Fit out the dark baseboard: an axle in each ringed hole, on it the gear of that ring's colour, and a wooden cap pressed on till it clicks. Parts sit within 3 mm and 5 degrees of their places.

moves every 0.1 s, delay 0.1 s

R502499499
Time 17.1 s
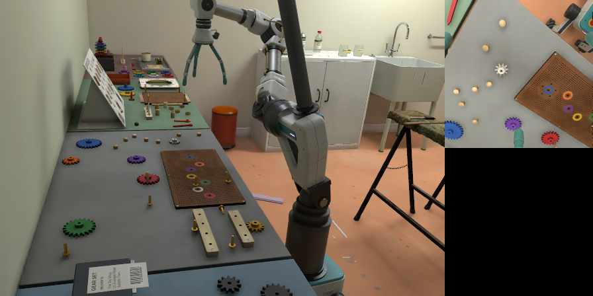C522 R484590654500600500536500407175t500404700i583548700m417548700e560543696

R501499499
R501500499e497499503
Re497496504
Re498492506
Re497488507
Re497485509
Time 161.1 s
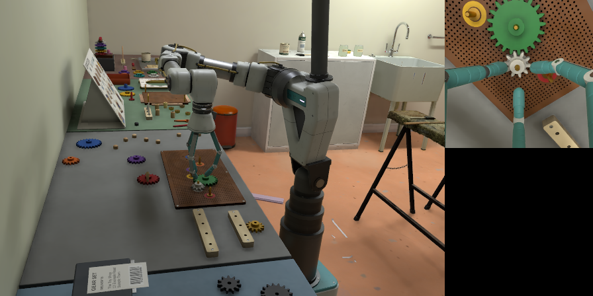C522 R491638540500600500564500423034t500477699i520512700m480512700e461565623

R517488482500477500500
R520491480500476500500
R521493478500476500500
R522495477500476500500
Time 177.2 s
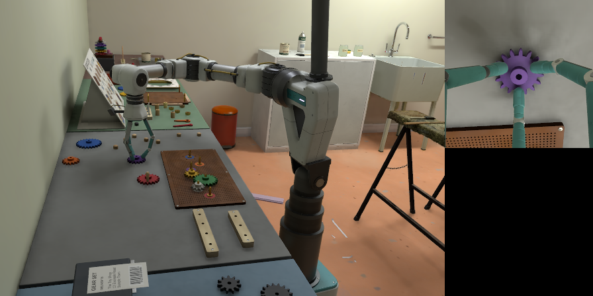C522 R430651595500600500533500594033t500477699i520511699m480511699e475581671

hold
Rt500502500i498499500m502499500
Rt500504500i496498500m504498500
hold
Rt500504500i496498500m504498500
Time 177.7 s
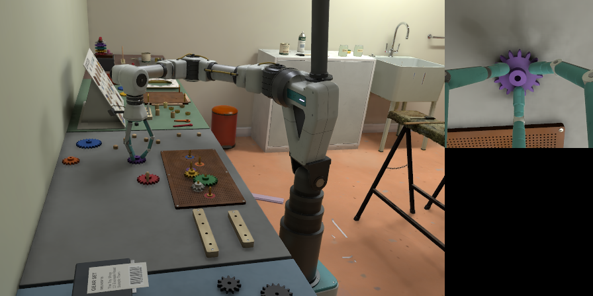C522 R430651595500600500533500594026t500481699i517510699m483510699e475581671

Rt500504500i496498500m504498500
Rt500504500i496498500m504498500
Rt500499500i496497500m499500500
Ri496497500
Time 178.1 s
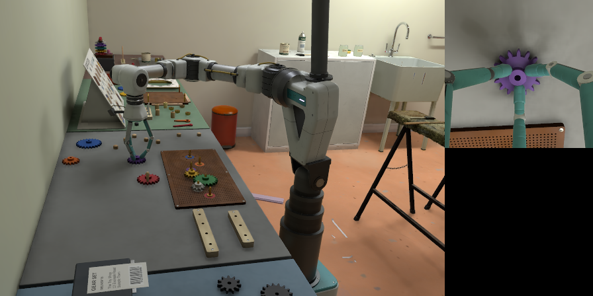C522 R430651595500600500533500594020t500483700i513507700m485509700e475581671

Rt500501500i499499500m501498500
Rt500507499i495497498m508495498
Rt500509498i492496497m511494497
Ri491496496
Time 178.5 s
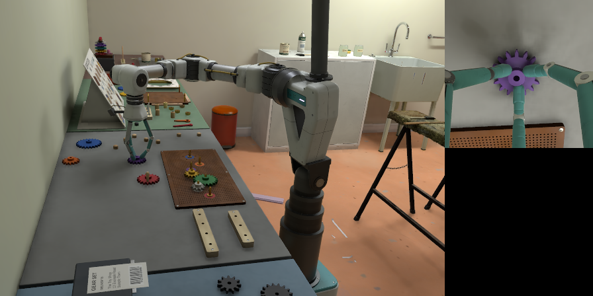C522 R430651595500600500533500594018t500484700i511506699m486509700e475581671

Rm510494496
R501498500
R501496500i492496497
R501492500
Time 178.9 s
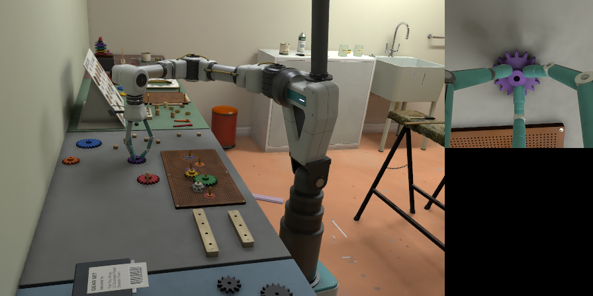C522 R430651595500600500533500594017t500484699i511506699m486509699e475581671

R502487500i491496497
R502479499t500507497m510493496
R503473499t500508497m511493496
R507467498500501500500
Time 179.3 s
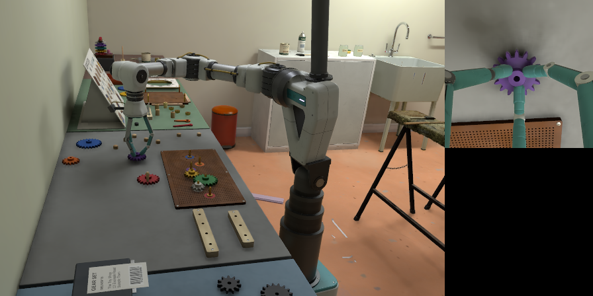C522 R430646595500600500533500594017t500484699i510506699m486509699e475580671

R515465495500502500500
R531468491500503500500
R546475486500504500500
R558484483500504500500e503494505
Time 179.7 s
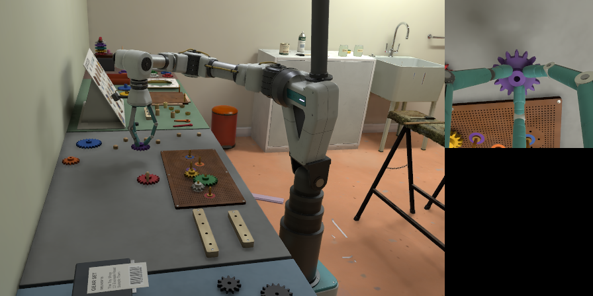C522 R435636593500600500536500593017t500485699i511506699m486509699e476577671

R563491481500504500500e501495501
R564495481500504499500e500496500
R565498481500504499500
R564500481500504499500
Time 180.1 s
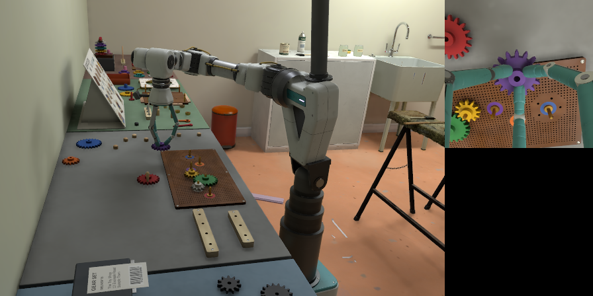C522 R456633586499600500540501592017t500485699i511506699m486509699e476575672

R562503482500504499500
R556507483500504499500
R547511486500504499500
R532514490500504499500
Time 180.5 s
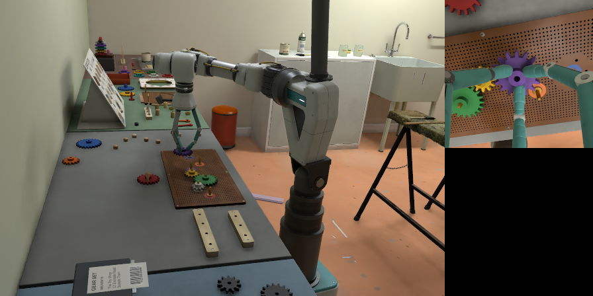C522 R477636579500600500545500589017t500485699i511506699m486509699e473575667

R519515494
R508511498
hold
R502501500
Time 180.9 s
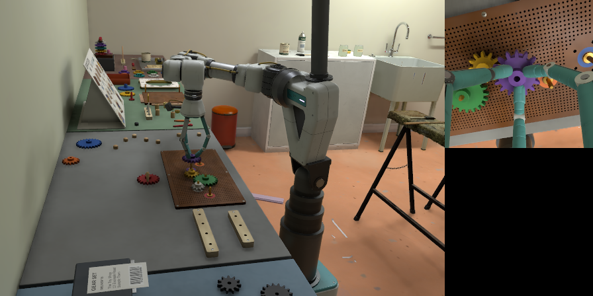C522 R482640578500600500547500588017t500485699i511506699m486509699e472577665

hold
hold
R501500500500504500500
R500502500500509500500
R499504501500512500500
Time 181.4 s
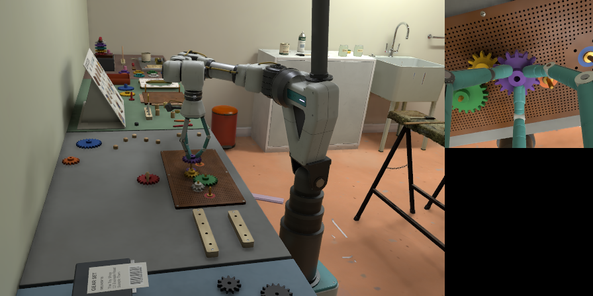C522 R482640578501600500550500586017t500485699i511506699m486509699e472577665

R499505501500510501500
R500506500t500507498i490497497
R501506500
R501506499
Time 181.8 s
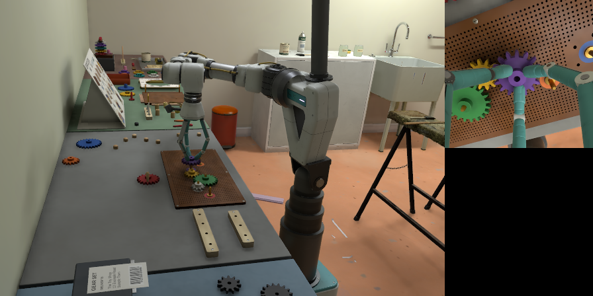C522 R481643578500600500558500582017t500485699i510506699m486509699e472578666

R501506499
R501506499
R501506499
R501506500e502500503
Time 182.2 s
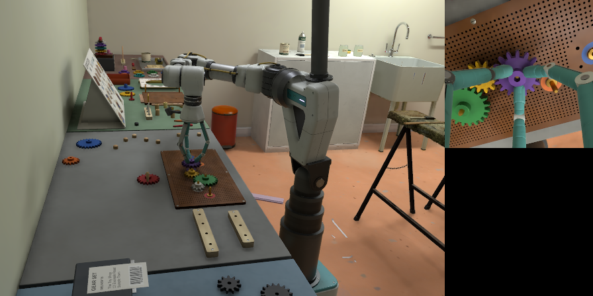C522 R481645578500600500558500582017t500485699i510507699m486509699e472579666

R501506500
R501506499
R501506499
R501505499
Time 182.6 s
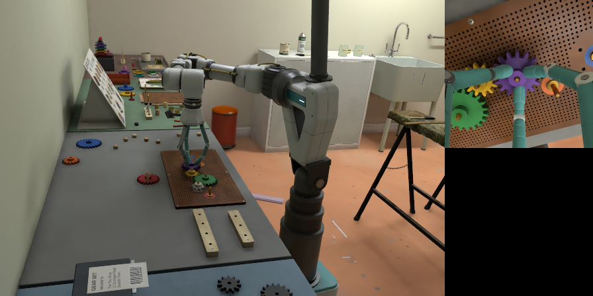C522 R481647578500600500558500582017t500485699i510507699m485509699e472579666

hold
R501501500m512493495
hold
hold
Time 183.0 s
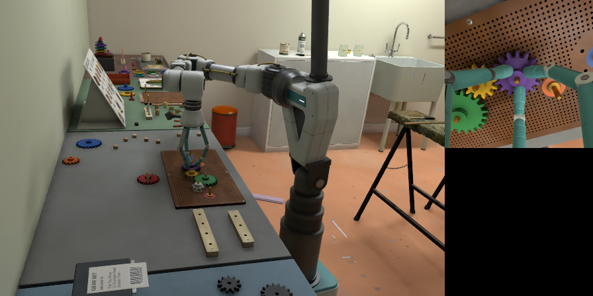C522 R481648578500600500558500582017t500485699i510507699m485509699e472580666

hold
Rt500504499i494497498m509495497
R501498499t500501499i498499499m503499499
R501495499t500499500i501500500m499500500
R501491499t500499500i501501500m499501500
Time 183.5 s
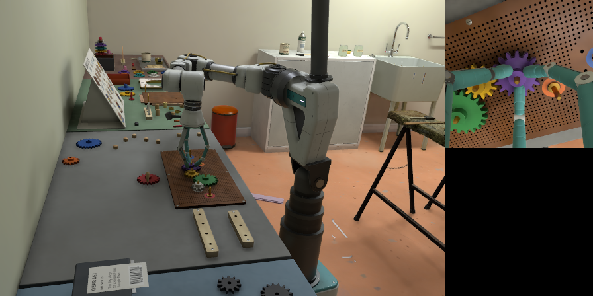C522 R481649578500600500558500582018t500484699i511507699m485510699e472580666

R501484499t500498500i501501500m498501500
R501476499t500497500i502502500m498501500
R496468500500503500500t500495500i506504500m496502500
R488465500500507500500i507504500m497501500
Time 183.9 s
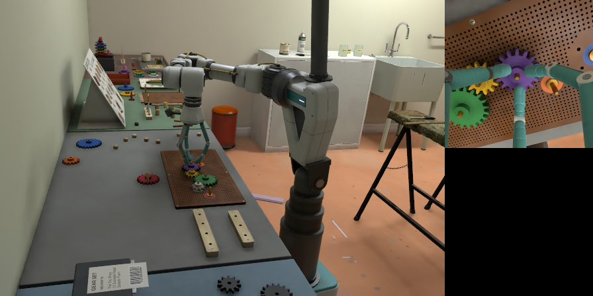C522 R481643578500600499558501582024t500481699i513509699m482511699e472577666

R471468501499513500500
R455473500498518501500i503501500
R442482501498522501500t500499500e505493508
R436489501498524502500t500499501
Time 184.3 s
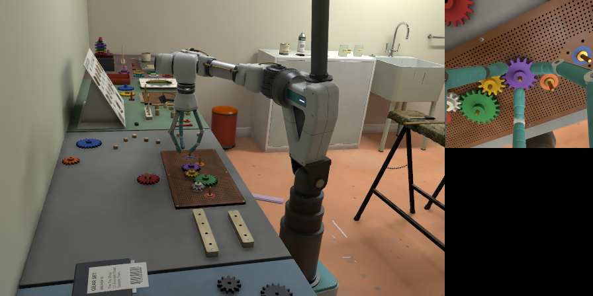C522 R470633579500600498569502572033t500478699i520512699m480512699e473574668

R434495501498524502500
R434499501498524502500
R434500501498523502500
R434499501499523502500
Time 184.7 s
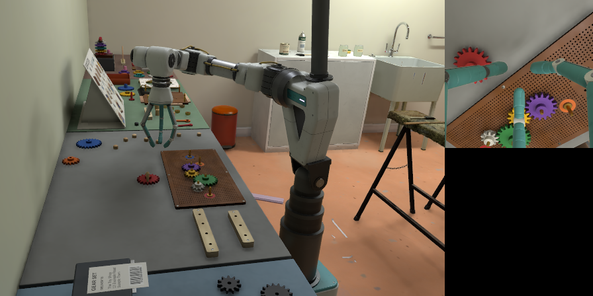C522 R451631580498600496585504553034t500477700i520512699m480512699e473574667

R434498501499523503500
R434498501498524503500
R434499501498524503500
R435499502498524502500e491497478
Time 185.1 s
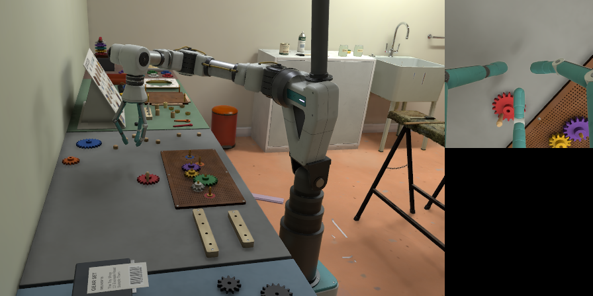C522 R425631581495600495597506524034t500477700i520512699m480512699e470574661

R435499501498523502500
R434498501498523503500
R434499501498524503500
R434502501498524503500
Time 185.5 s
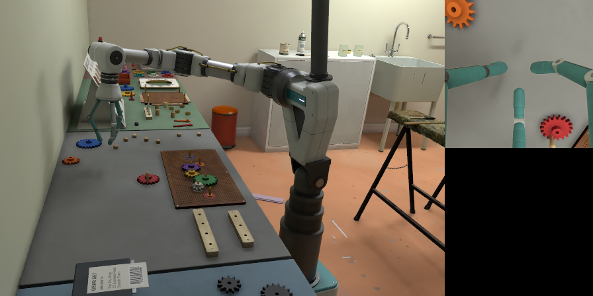C522 R405631582493600495600507500034t500477700i520512699m480512699e467573653

R437508500498524503500
R441516500499523503500
R453525500499523503500
R467532500499523502500
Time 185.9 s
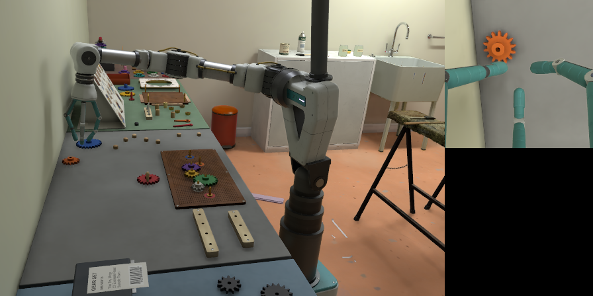C522 R380635583490599495595508469034t500477700i520512699m480512699e461573634

R482531500499519502500
R493525500499514502500
R499514499499508502500
hold
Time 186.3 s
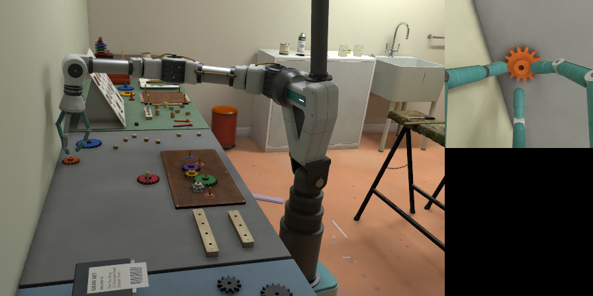C522 R373645584487599496586509450034t500477700i520512699m480512699e461577630

hold
hold
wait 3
R503498500
hold
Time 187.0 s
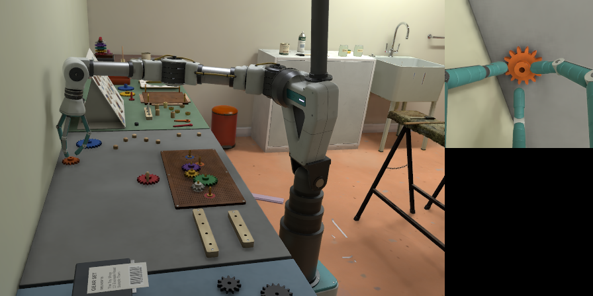C522 R373646584487599496585510448034t500477700i520512699m480512699e461578631

hold
R502498500
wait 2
R502503500
R503508501
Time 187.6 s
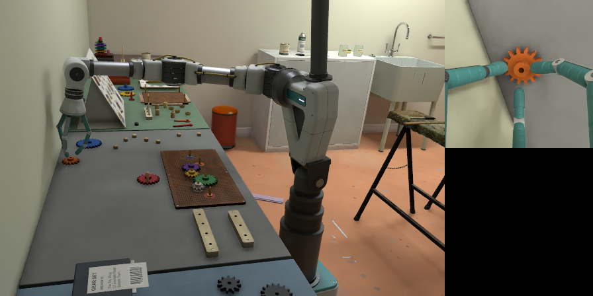C522 R373646584487599496585510448034t500477700i520512699m480512699e461578631

R503512501
R502511500
R502507499
R502503499
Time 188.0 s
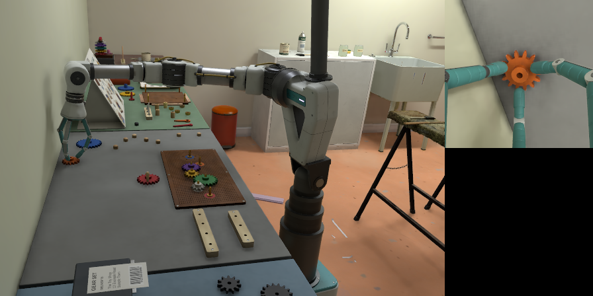C522 R373650584487599496585510448034t500477700i520512699m480512699e461580632

hold
hold
Rt500504500i498499500m502498500
Rt500506499i497498500m504497500
Ri497498500
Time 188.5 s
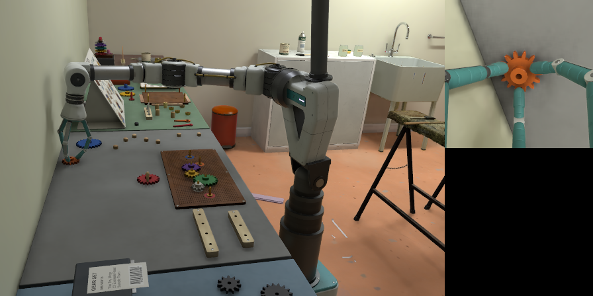C522 R373651584487599496585510448028t500481700i518511699m482510699e461580632

Rt500501500i500499500m501500500
Rt500505499i495497498m505497498
Rt500501500i499499500m501499500
Rt500501500i498499500m503498500
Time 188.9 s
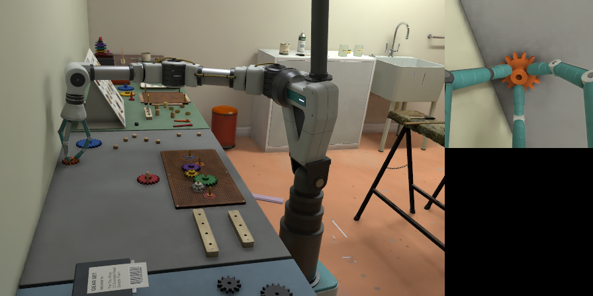C522 R373651584487599496585510448020t500485699i515508698m486508699e461580632

Rt500504499i494496499m507496498
R503498500i494497499
R508499501501500498500t500503499i496498499m504498499
R514499503502500495500
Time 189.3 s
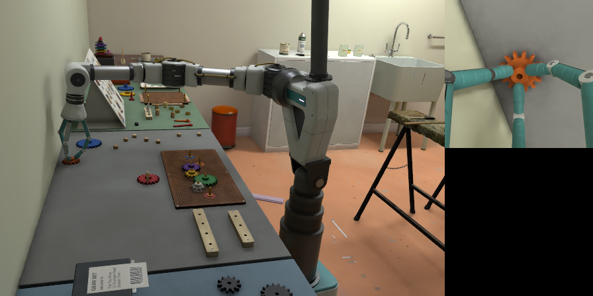C522 R373651584487599496585510448018t500485699i514508699m487507699e461580632

R519500505502500493500i497499499
R522500506502500493500t500501500i498500499m502499499
R521500506502500492500m501499500
R518500505502500493500t500500501i499500500m501500500
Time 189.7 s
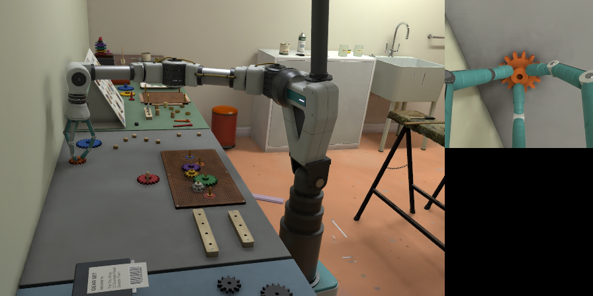C522 R380651586495600498586504448019t500485699i514508699m486508699e461580634

R511500502502500494500
Ri500499500
R502499499m501500500
Rt500500499
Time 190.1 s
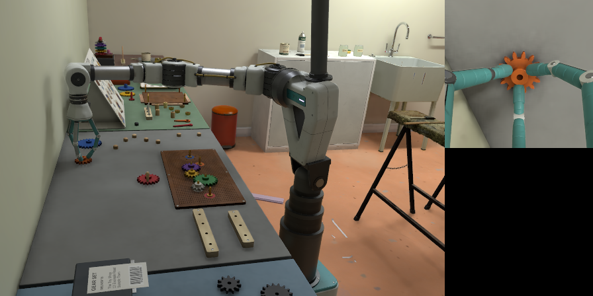C522 R383651587500600500586500448020t500484700i515508699m486508699e461580632

Ri499500500
hold
Ri500501500
Rt500502500i498499499m502499499
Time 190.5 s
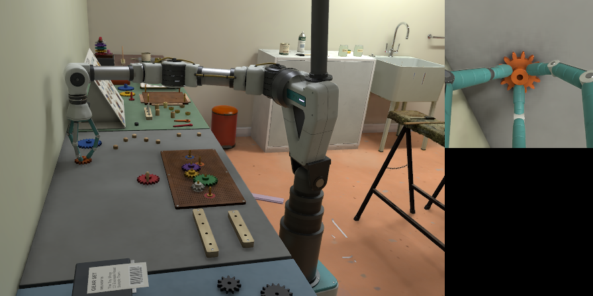C522 R383651587500600500586500448021t500484699i515509699m486508699e461580631

Rt500504499i495497498m504497498
hold
R502497500m505497499
Rt500504499i494497499m506497499
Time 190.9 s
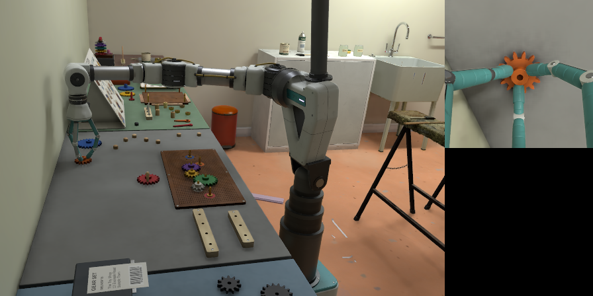C522 R383651587500600500586500448019t500485699i515508699m486508699e461580632

R502493500
R502490499t500505499m506497498
R502483499i494496498m507497498
R502476499m507497497
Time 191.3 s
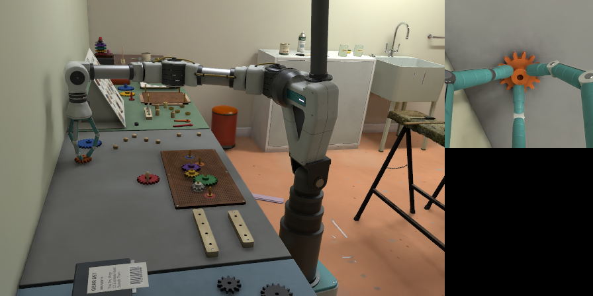C522 R383649587500600500586500448018t500485699i514508699m487508699e461579632

R505468500i493496497m507496497
R510461500500499500500
R524461501500497500500t500505498i492496497
R542465502500496500500
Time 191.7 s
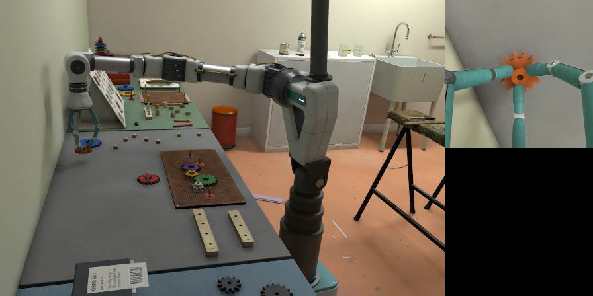C522 R385638587500600500586500449018t500485699i514508699m487507699e461574634

R558476504500494500500m508496497
R568485506500494500500t500506498i492495497
R572493505500494500500i491495497m509496497
R573497505500494499500e516503546
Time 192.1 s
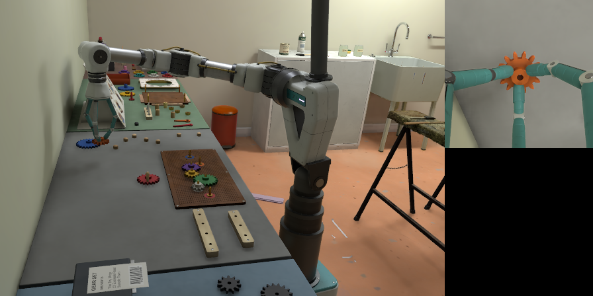C522 R402632587499600500589501454018t500486698i514508699m487507699e465573648

R573498504500494499500
R572499504500494498500
R573499504500494498500
R572500504500494498500
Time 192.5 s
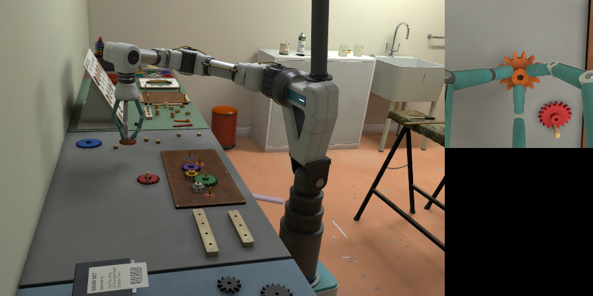C522 R429631589499600500592501461018t500486698i514508699m487508699e472574666

R573499504500494499500
R572499504500494499500
R572499504500494499500e513499520
R572499504500494499500
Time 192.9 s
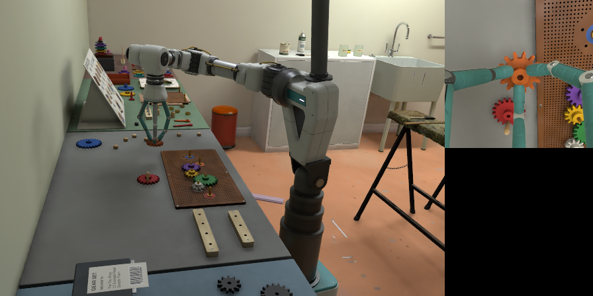C522 R451631589499600500594501467018t500486698i514508699m487508699e476575672

R572501504500494499500
R572503504500494499500
R566508504500495499500
R558514504500494499500
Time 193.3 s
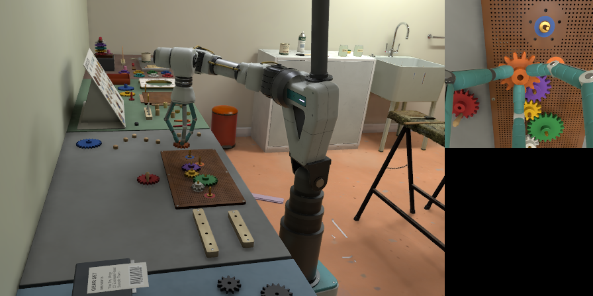C522 R477633590499600500597501475018t500486698i514508699m487508699e480574677

R543518503501495499500
R527520501501496499500
R513516500500497499500
R506510499
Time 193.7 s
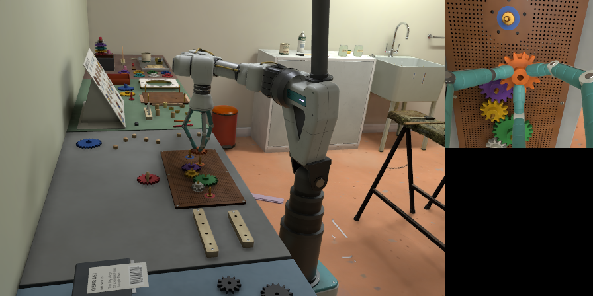C522 R488638591499600500598501479018t500486698i514508699m487508699e480576678

hold
R502500499500500499500
R501499499
hold
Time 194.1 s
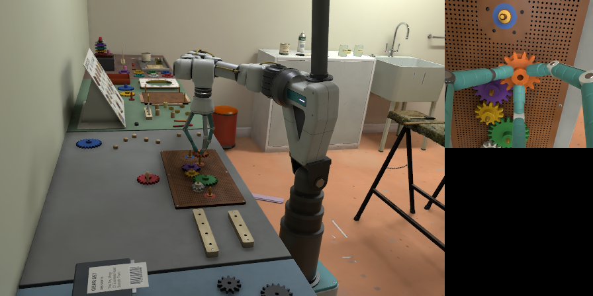C522 R489640591500600500598500480018t500486698i514508699m487508699e480577678

hold
R500500500500498501500
R499502499500497501500
R500504499
R500506499
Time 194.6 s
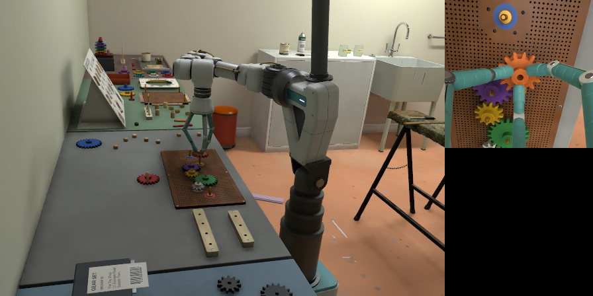C522 R488641591500600500598500482018t500486698i514508699m487508699e480578678

R501506499
R501506500
R501506500m510497497
R501506500
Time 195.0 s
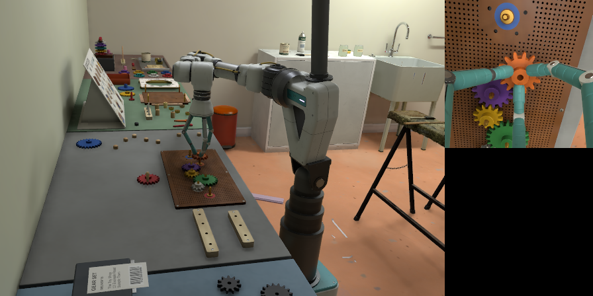C522 R488643591500600500599500483018t500486698i514508699m487508699e480579678

R501506499
R501506499
R501506499
R501506500e504500505
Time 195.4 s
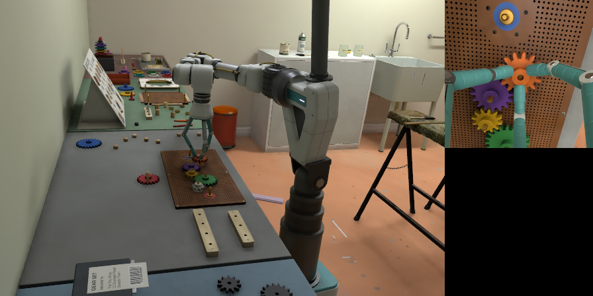C522 R488646591500600500599500483018t500486698i514508699m488508699e480580678

R501506500
R501506500
Ri490495497m509495497
hold
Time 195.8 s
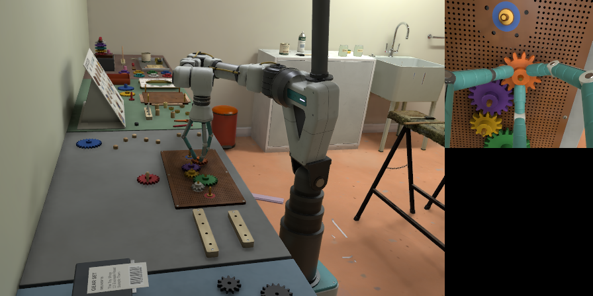C522 R488648591500600500599500483018t500486698i514508699m487509699e481580679

hold
R501499499
hold
hold
hold
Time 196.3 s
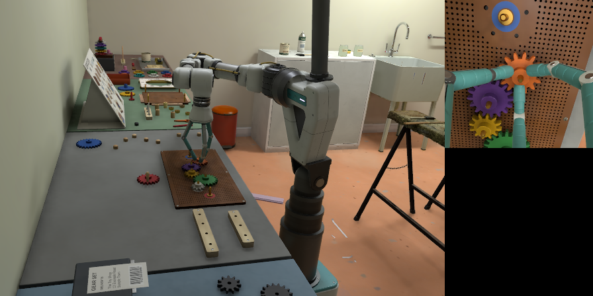C522 R488648591500600500599500483018t500486698i514509699m487508699e481580679

hold
R500500499
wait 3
Rt500504499i493496497m507496497
R501498499t500501500i498499499m502499499
R501495499t500499500i501500500m499500500
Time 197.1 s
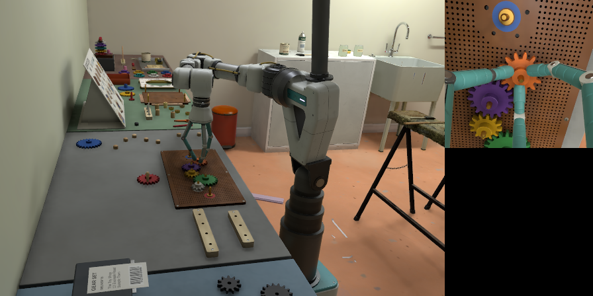C522 R488649591500600500599500483019t500486698i515509699m487509699e481580678

R501491500t500499500i501500500m499500500
R501483500t500498500i501501500m499501500
R501476500t500497500i502501500m498501500
R496468501t500495500i504502500m496502500
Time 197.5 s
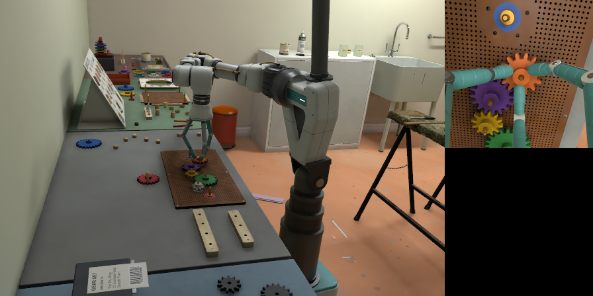C522 R488644591500600500599500483023t500484699i516511699m485510699e481579678

R489465502t500495500i503501500m496502500
R473467507t500496500m497501500
R457473512t500497501
R445482517m499500501
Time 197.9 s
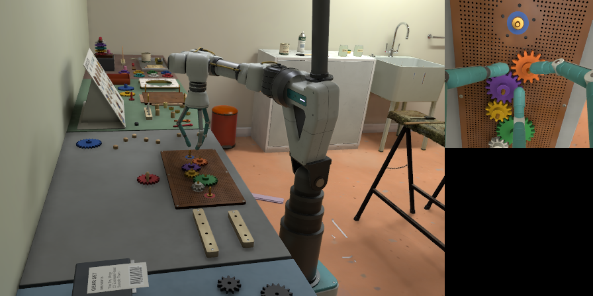C522 R480634593500600500599500483032t500478699i519512699m481511699e482576680

R439489519
R437495519i501500500m499500500e508500510
R437498519e504499504
R436499519e501500501
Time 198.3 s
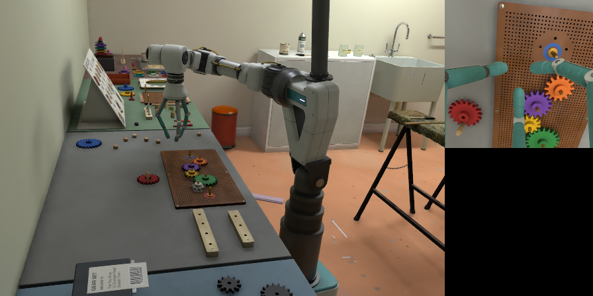C522 R459631600501600500599499483034t500477699i520512699m480511699e485575683

R436499519e498499497
R437498519
R437498518
R437498518
